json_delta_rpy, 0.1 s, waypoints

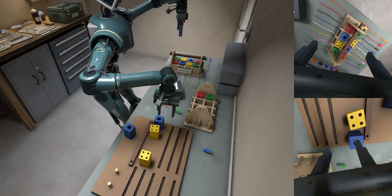R 363 -502 997, 0 0 -100, -98 20 0, 55. L 468 110 1163, 0 0 -100, 0 100 0, 110. Base. Camera 322 -1100 1599, -6 76 -65, 100 5 -3

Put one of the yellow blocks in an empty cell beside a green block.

{"right": {"position": {"x": -48.0, "y": -27.5, "z": -32.6}, "rotation": {"roll": 0.0, "pitch": 0.1, "yaw": -0.8}}, "base": {"forward": -0.1, "left": -0.2, "turn_left": 0.0}}
